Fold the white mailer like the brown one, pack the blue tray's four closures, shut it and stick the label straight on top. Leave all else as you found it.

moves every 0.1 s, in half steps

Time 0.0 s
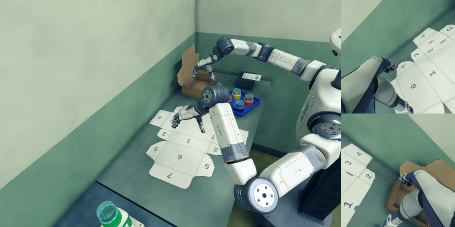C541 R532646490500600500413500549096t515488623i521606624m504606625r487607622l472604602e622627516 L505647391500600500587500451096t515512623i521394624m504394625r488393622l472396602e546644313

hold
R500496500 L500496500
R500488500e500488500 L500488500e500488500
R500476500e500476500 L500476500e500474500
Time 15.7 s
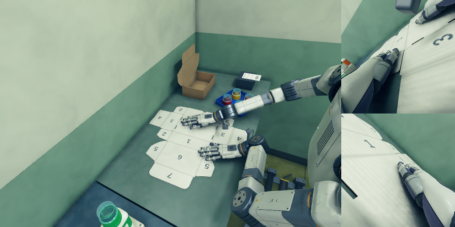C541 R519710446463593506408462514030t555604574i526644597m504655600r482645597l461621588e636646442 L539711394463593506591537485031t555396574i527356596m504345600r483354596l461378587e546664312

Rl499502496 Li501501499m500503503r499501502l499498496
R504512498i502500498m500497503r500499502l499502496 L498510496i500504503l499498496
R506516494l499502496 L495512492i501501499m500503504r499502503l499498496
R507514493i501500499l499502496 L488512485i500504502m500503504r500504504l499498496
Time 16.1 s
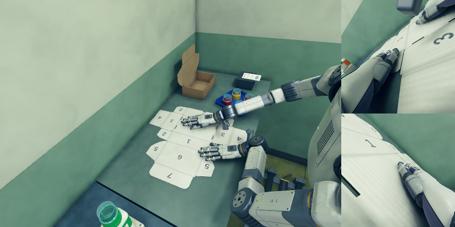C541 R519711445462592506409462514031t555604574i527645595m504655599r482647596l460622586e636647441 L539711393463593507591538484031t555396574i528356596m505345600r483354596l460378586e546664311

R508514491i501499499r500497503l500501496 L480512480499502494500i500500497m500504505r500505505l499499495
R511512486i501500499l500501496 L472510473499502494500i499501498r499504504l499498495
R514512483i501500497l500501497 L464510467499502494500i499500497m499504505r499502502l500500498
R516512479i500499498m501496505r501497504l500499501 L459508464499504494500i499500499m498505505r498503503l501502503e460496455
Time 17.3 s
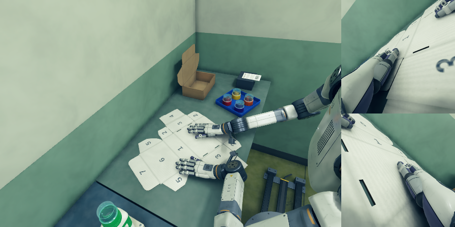C541 R526711425464592513413462531031t557604574i526645595m504655600r482646596l460623585e646662424 L507711372465592517582539459030t555396574i527356596m504346601r482355597l460378585e520655279

R526514415499532494500t501500500m502492509r502495505 L438510449497530493500m499507508r500504505e455450414
R537514405499532494500t499500500i500496505l501497503 L449510446497532493500m499506507e463448417
R543514399497534493500m502492509r502495506l500499500 L458510447498532492500i499502502m499507508
R540514400497532493500t497501500m501491510r502494506l500501499 L462510455498530492500m499506507r500502503
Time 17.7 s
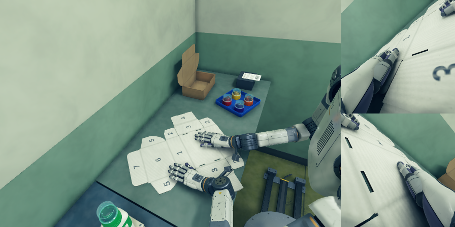C541 R533711406467592521423461551031t557603574i526644596m505654601r483645597l461621587e650673400 L498711363470592524571539441029t555396574i527357597m504347602r482356598l460377585e513645263

R533516407495530492500t500501500 L460512465497528493500i499502502
R524514418494526494500t499500500i501497503e495514419 L457512478495524492500i499502502
R517514428494522494500t501500500m500492509r500495506l499502497e486508458 L459510490495520492500i499502503m499505506r500502502
R511516438497518493500i501497504m500492508r500494507e479506482 L461510501495512492500m499506506
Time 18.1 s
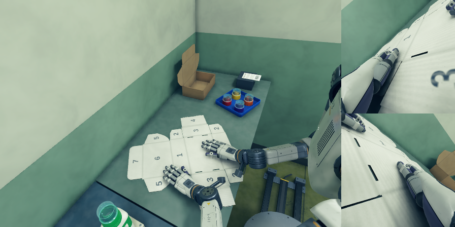C541 R538711391471592526433461563031t557603574i527644596m505655601r484645597l460623585e650676383 L491711359474592529559539429030t555396574i526357597m504346602r482355598l460377585e510638255

R506514447497514493500i500497504m500491509r499494506e475506487 L465512511497506493500i500502503m499507507
R504514453494510494500i500497504l500501499e480504480 L471512519i500502502m498508508
R504514460494508494500t501500500i500495505e489502472 L479512522m498506505
R507514467494508494500t500500501i500494506l500501498e494502472 L486512522
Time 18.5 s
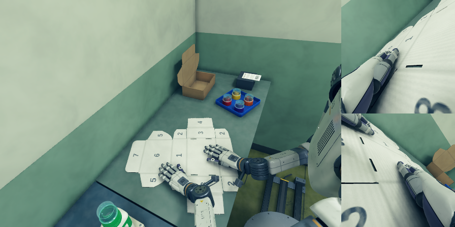C541 R538711382474592529438461568030t557604574i527643597m504654602r482644598l460623585e646677379 L486711363475592530558539429029t555396574i526357597m504347602r482356598l460377585e508638257

R509514470t501500500i500495505r500494506l500501498 L492512521r500502501
R509516475494504494500i500498502r500495505 L494510517
R506516480t499500500i500497502l500501499 L495510516i501501502m500505505
R504516486t501500500l499502498 L495512511m501504505r501503503
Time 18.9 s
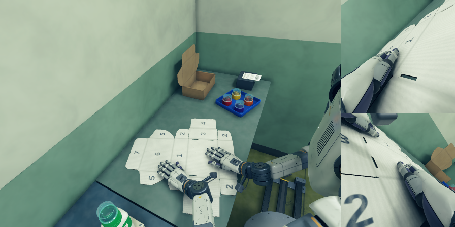C541 R539711378474592530440461570030t556604574i527643596m504654601r482644597l460623586e645677375 L485711367475592530558539429029t555396574i527356597m502347602r482356597l460377585e508638260

R504512490t499500500i500497503m501491509r501495506l500501498 L497510508
R504502493493500493500i500496504l500502498 L498498503493500493500i500502501
R503488495489500491500r501494507l500501498 L499484502489500491500i500505505m502506507
R503466495488500490500i500496504r501495505l500501499e486502515 L500464500488500490500i500503502r501502503e469448508
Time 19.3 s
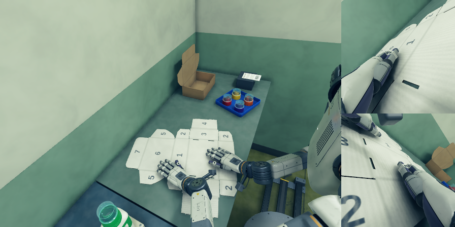C541 R540708377477594527439465571027t556604574i527640599m504651605r482642601l461623586e645677373 L485708367478594527560535428026t555396574i527360600m504350605r482358600l460377585e506636261

R503446495486500489500i500497503r501497503l499501498e479502522 L504444498486502489500i500498498r501499500
R502426497486500489500i500502499m501495504r500502498l499501498e469502518 L502424497486502489500m501499499r500497498
R504418498486500489500i500503498m500506495r499505495e459502519 L504418498486500489500m500495495r500497497
R504426498488500490500i500504497m499508493r499505495e459502512 L502428497488500490500m500495494
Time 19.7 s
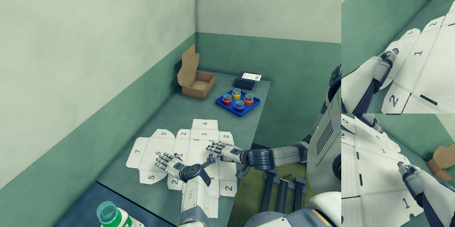C541 R541693376484597518437477574027t556604574i527642599m505649607r482643600l460621587e639678378 L486693366485597518562524425028t555396574i527357597m505349605r483355598l460377585e499622262

R501440498489500491500i500502498m499507493 L502442497489500491500
R501460498494500494500 L504462498493500493500
R501472498498500496500i500502498m500501498 L501474498496500495500
Ri500502497 L500486500
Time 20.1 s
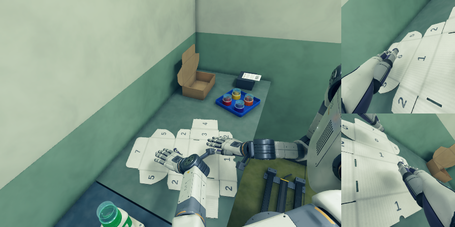C541 R541685375488598513436482575029t556604574i527642599m504653602r482645598l460621587e634678376 L486685365489598514562518424029t555396574i527357597m505347602r483355598l460377585e497614262

R500496500498500499500
hold
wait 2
Lt511508504i498504505m499507507r500502502
Lt523532520i494516515m499546524r500520515l500508508
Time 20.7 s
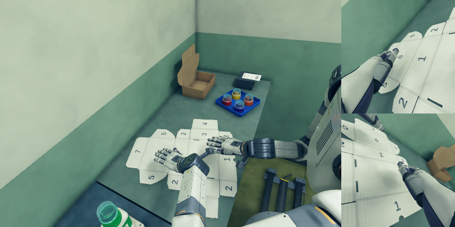C541 R541685375489599513436483575028t556604574i527641600m504653602r482645598l460621587e633678376 L486685365489598514563518424030t558397575i526357598m505349604r483356598l460377585e497613262

Lt514562538i490529522m500591508r503571519l506542520
Lt480585545i491529519m502595469r507597485l515575501
R500502500 Lt442586530i495520511m502559450r507576451l517570471
Li498512505l505540457
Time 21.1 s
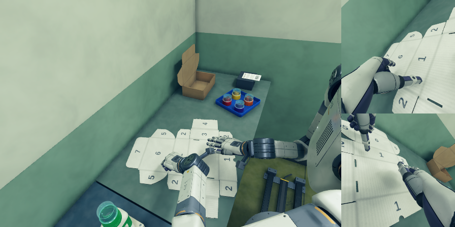C541 R541685375489599513436483575028t556604574i527641600m504653602r482645598l460621587e634678376 L486685366489598514563518424047t550483624i516389621m505454588r489455590l472452589e497614262

Lt471527499l505510474
Lt491511497m500500496r500500494l504500490
Lt494504498r500500498l502499496
Ri500499500l500501499 Lt494502499
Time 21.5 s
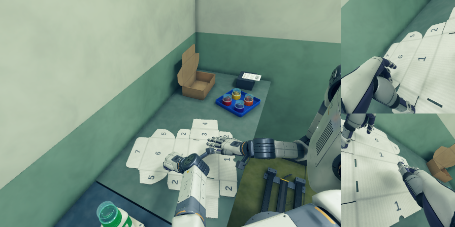C541 R541685375489599513436483575028t556604574i527641600m504653602r482645598l460622587e634678376 L486685366489598514563518424071t519512623i515395624m506456574r490459566l478461561e497614262

Rt507496503i499496504m500496504r500499500
Rt521473517i495488511m499469520r501482514l501496504
Rt517444535i491478516m500417516r503439522l505465518
Rt488419545i491473516m502400476r506406494l514428505
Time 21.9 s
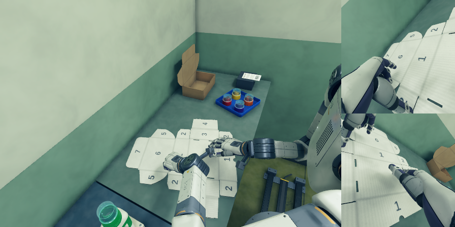C541 R541685375489599513436483575027t575579591i521627613m504615624r483621614l462612596e634678376 L486685366489598514563518424072t515512623i515395624m506456574r490460566l479461560e497614262

Rt443411533i494479511m502429454r507420457l517426472
Rt447438515m502474461r506459449l509455459
Rt462466500r502491470l506489468
Rm500499494l503500488
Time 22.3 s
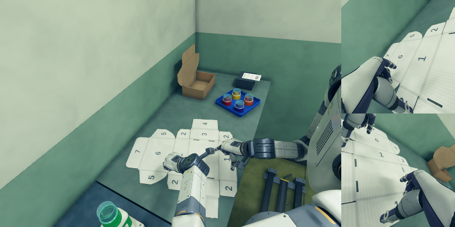C541 R541685375489599513436483575067t522492625i515606623m506544578r490540569l478538564e634678376 L486685366489598514563518424071t515512623i515395624m506456574r490460566l479461560e497614262

Rt493495498r500500497
Rl501501498
R501500503500496500500t499513501i500491502l501501499 L503500499500502500500t501485501i500515501
R502498508500490500500t500516500i500488502 L508498495500504500500t501483500i500518497
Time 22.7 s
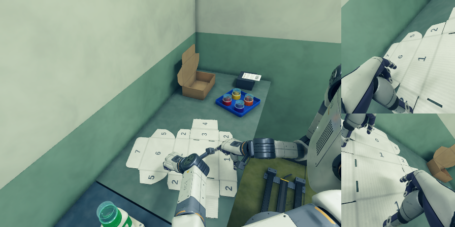C541 R541685375488599513435483574067t515491623i515604624m506543575r490540566l479539560e634678377 L486685365489598514562518424066t515509623i515399624m506456574r490460566l479461560e497614262

R504496517500480500500t500516496i500485499 L515496491500508500500t500485495i500516493
R505494522500470500500t500512489i500488493 L524494489497514501500t500488489i501514484
R507494526501464498500t501512484i500487485 L529494488497518501500t500489485i501511487
R508494529500464500500t501510487i501489484e528488575 L530494486500518500500t501488488i501510492
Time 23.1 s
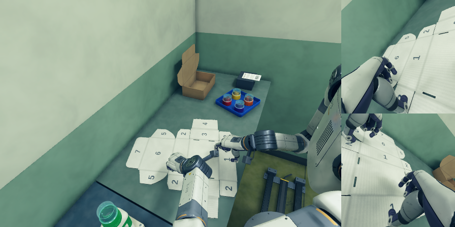C541 R542684379487599511422483560037t516512614i515583618m506543575r490540566l479539560e638677386 L491684363490599514555517418034t516488614i516423610m506456574r490460566l479461560e497612259

R508494529500464500500t501513493i501490490 L530494483500516500500t501487493i501509498
R509494530500462500500t500510497i501490496 L531494484500518500500i501506499
R508494529500462500500t500504499i500495499 L530494486498518499500t500497499i500505500
R508494529500462500500i501495500 L530494486498518499500i500502500
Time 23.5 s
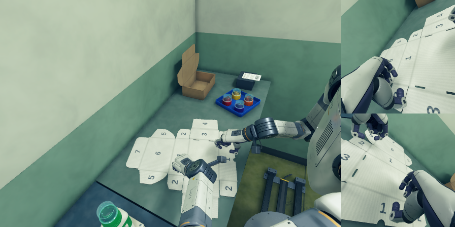C541 R544683385485599507408483536018t517524606i517571607m506543575r490540566l479539560e645673403 L498683360492599515544517412017t517476607i517431608m506456574r490460566l479461560e498610255

R508494529500462500500t500499500i500496500 L529492485500516500500t500501500e501480484
R508494529499462497500 L530492483500518500500t501497500
R509492527498464499500t500503500 L530494486498518499500t500498499i500504499
R509494527500462500500t500503499i500497499m500500499r500500499l500500499 L529494485498518499500t500499500i500501500
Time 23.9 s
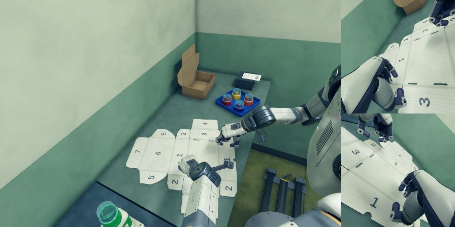C541 R546682391484599503402484510017t517523606i517568608m506543575r490540566l479539560e649664419 L504681357494599515533516407016t517475606i517432608m506456574r490460566l479461560e498606251

R508494529500462500500t500502500i500499500r500500499l500499500 L530494486501518498500t500497499i500503499r500500499
R508494529498462499500t501503499i501497499l500500499 L531494484500516500500t500499500i500499500r500501500
R508494529498462499500t501501501i500501501m500500501r500500501l501500500 L530494483498516499500
R508494529500462500500i500501500 L529494485498518499500
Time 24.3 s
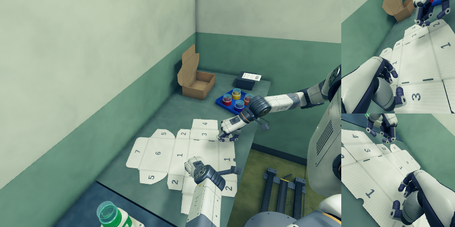C541 R547680397484599499403484482012t517527606i518566607m506543574r490540566l479539559e653651434 L510680354496599515521516403014t517474606i517433608m506456574r490460566l479461559e499603248

R508494529500462500500l500500501 L529494485500518500500
R507494526498464499500 L530494486500518500500r500499500
R507494526499464497500 L529492485498516499500
R506494528499462497500 L530494486498516499500
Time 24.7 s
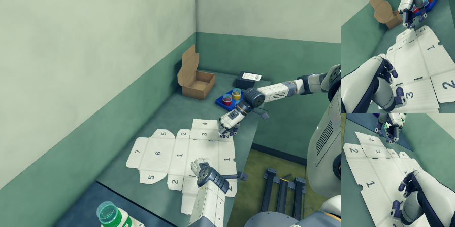C541 R549679403486599495411485457013t518527607i518567607m506543575r490540566l479539560e654639444 L517679350498599515508515402014t517474606i517433608m506456574r490460566l479461559e499600247

R507494530500462500500 L530494486500518500500
R508494529500464500500 L530494486500518500500
R507494526498462499500 L529492485498518499500
R507494526498462499500 L529492485498518499500e497470505
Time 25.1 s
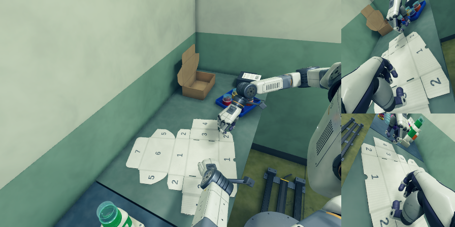C541 R550678409488599491426485434013t518527607i518567607m506543575r490540566l479539560e652633448 L523677347500599515495515401014t517474606i517433608m506456574r490460566l479461559e499596246

R506494528500462500500 L530494486498518499500e497468505
R506494528501462498500 L530494486500516500500e497472508
R507494526501462498500 L530494486500516500500e498474511
R507494526501462498500 L531494484498518499500e499478509
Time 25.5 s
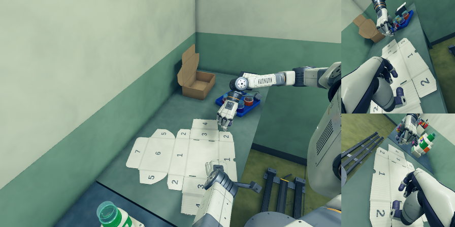C541 R552676414492599488447486417013t518527607i518567607m506543575r490540566l479539560e647633450 L529676344502599515483515403014t517474606i517433608m506456574r490460566l479461559e498590247

R506492528500462500500 L529494485498518499500e498474511
R506492528500462500500 L530498486500518500500e496474514
R506494528499462497500 L530506486500516500500e496486514
R508494529499462497500 L527520487498516499500e495502516
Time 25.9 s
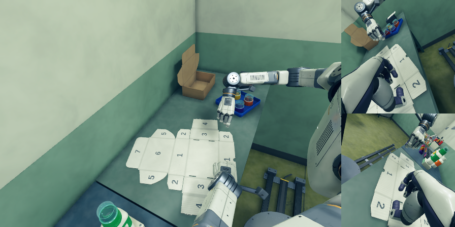C541 R554675420495599486471486405013t518527607i518567607m506543575r490540566l479539560e640633450 L536675341504599514471514405014t517474606i517433608m506456574r490460566l479461559e498586249

R506502528501462498500 L522532488498514499500e494516513
R505520525501464498500 L512542493e496534507
R504538519501470498500 L504544498e496544502
R502554511500482500500e484508495 L500540500e499538502
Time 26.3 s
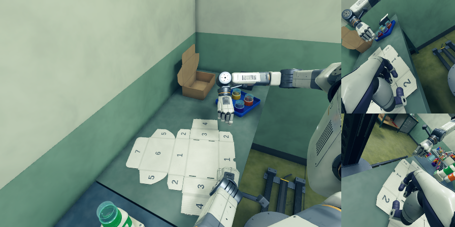C541 R555678425500599486497486401013t518527607i518567607m506543575r490540566l479539560e632635450 L539683339505599513465514407014t517474606i517433608m506456574r490460566l479461559e497592251

R501558506e493518488 L500530500
R501548503 L502522501
R500530500 L500512500
L500506500
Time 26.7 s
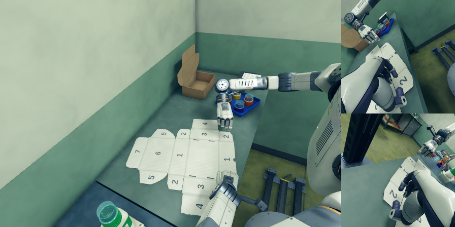C541 R555688426500599486499486401013t518527607i518567607m506543575r490540566l479539560e631638448 L539688339505599513465514407014t517474606i517433608m506456574r490460566l479461559e497597251

hold
hold
hold
R500518500 L500516500
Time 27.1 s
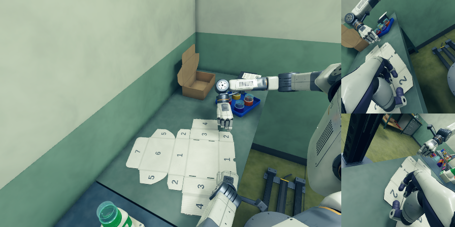C541 R555689426500599486499486401013t518527607i518567607m506543575r490540566l479539560e631638448 L539689339505599513465514407014t517474606i517433608m506456574r490460566l479461559e497597251

R499534502 L499534502
R499544502 L497544501
R496542502 L496542502
R499532502 L497532501
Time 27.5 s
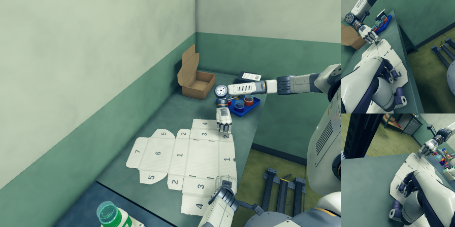C541 R555698426500599486499486401013t518527607i518567607m506543575r490540566l479539560e630641446 L539698340505599513465514407014t517474606i517433608m506456574r490460566l479461559e497604252

R500516500 L500516500
R500506500 L502506501
hold
hold
Rt499499500
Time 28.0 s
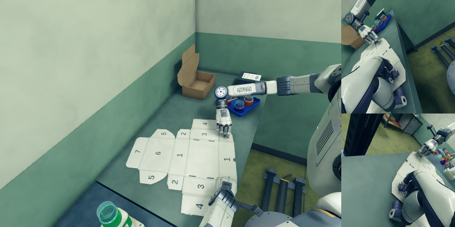C541 R555699426500599486499486401013t517527606i518567607m506543575r490540566l479539560e629642445 L539699340505599513465514407014t517474606i517433608m506456574r490460566l479461559e498606252

hold
hold
R500504500 L498502499
R500506500 L498504499
hold
L499504502
Lt501501501
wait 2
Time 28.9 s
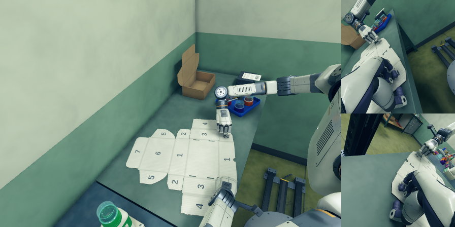C541 R555699426499599486499486401013t517527606i518567607m506543575r490540566l479539560e629642445 L538699340505599513465514407014t517474606i517433608m506456574r490460566l479461559e498606252

R497502493t500499502 L500502507
R497502486 L501502513t500501502
R496502483 L503502518
R498502485 L502500515
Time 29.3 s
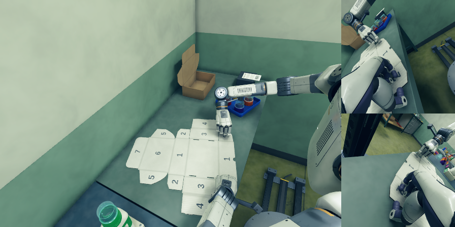C541 R554698424500599486499486401015t517525607i518567607m506543575r490540566l479539560e629642445 L539699342505599512465513407016t518475607i517433608m506456574r490460566l479461559e497606254

R499498487 L501496513
R499492490 L501492510t500498500
R498482489t500503498 L501482510t499497499
R496472488498500499500 L502470511t498496498
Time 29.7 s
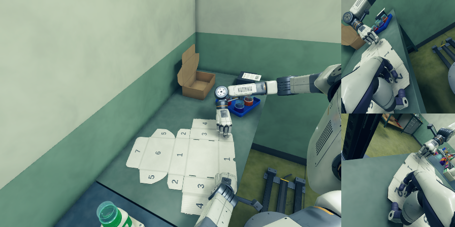C541 R554696423500599486499486401018t519522609i518567607m506543575r490540566l479539560e630642445 L539696343505599512466513407019t519479609i517433608m506456574r490460566l479461559e497605255

R496464483498500492500t499505496 L505462515501502491500t498494497
R495462478496498483500t498506496 L505460522499502483500t498492496
R492462471495498478500t498507496 L504460531498502477500t498491495
R490468463493500477500t498508496 L505462537496500476500t498490495
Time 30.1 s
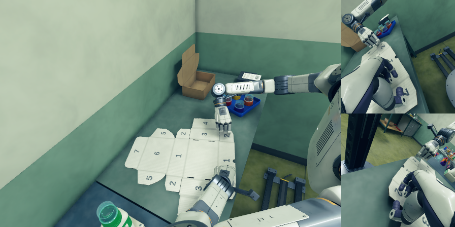C541 R554688419512598484497485401013t517527605i518567607m506543575r490540566l479539560e626640446 L540688347517598511467516407012t516472605i517433608m506456574r490460566l479461559e494595262

R491466466492500476500t499503499 L505468537497500475500t500499499
R491470461490500475500t500499501 L504472538500498474500t501503501
R490476456487502475500t501497502 L505478541503498473500t501503502
R489484455485504476500 L504484545506498473500
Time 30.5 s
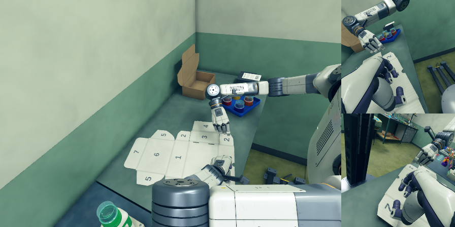C541 R552682410529593476493477403013t517527606i518567607m506543575r490540566l479539560e617641444 L542682356535593512471523407014t517473606i517433608m506456574r490460566l479461559e493584277

R490496456484504485500e478510486 L506494546508496479500t500501501
R490506456486504496500 L507504545512494489500
R491514459488504500500 L509516539512494496500
R493524462488506500500 L506524535512496496500
